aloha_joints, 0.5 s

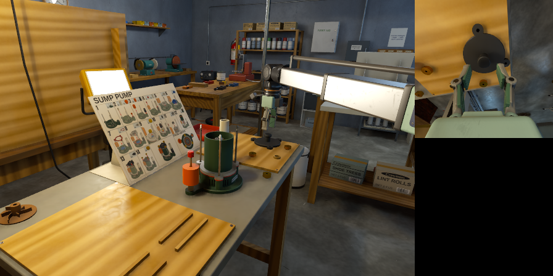R joints 43 91 230 230 0 -91 -32, 725 -625 82, 0 0 -100, -19 -98 0, 51. Torso joints 666. Base. Camera 372 487 406, 49 -81 -32, -86 -52 2
[0.748, 1.596, 0.230, 0.230, 0.003, -1.596, -0.553, 0.54, 0.666, 0.000, 0.000, 0.000]

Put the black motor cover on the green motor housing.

[0.747, 1.566, 0.230, 0.230, 0.002, -1.565, -0.553, 0.54, 0.666, 0.000, 0.000, 0.000]
